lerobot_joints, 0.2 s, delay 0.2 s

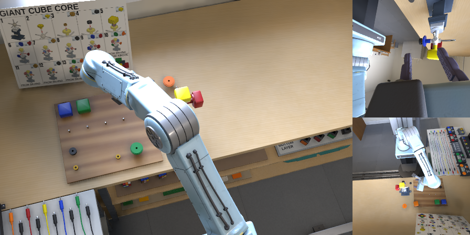R joints -17 52 8 71 -66 118 -87, 578 124 238, -40 -54 -74, 92 -29 -28, 49. Torso joints 552. Base. Camera 82 234 1336, 36 -16 -92, -28 -96 6
{"j1.pos": -16.7, "j2.pos": 52.2, "j3.pos": 8.3, "j4.pos": 70.9, "j5.pos": -66.0, "j6.pos": 118.0, "j7.pos": -87.4, "grip.pos": 68, "t1.pos": 552.5, "forward.pos": 0.0, "left.pos": 0.0, "turn_left.pos": 0.0}

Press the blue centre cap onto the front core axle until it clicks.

{"j1.pos": -27.5, "j2.pos": 57.5, "j3.pos": 8.1, "j4.pos": 71.4, "j5.pos": -78.4, "j6.pos": 99.5, "j7.pos": -79.6, "grip.pos": 68, "t1.pos": 552.5, "forward.pos": 0.0, "left.pos": 0.0, "turn_left.pos": 0.0}
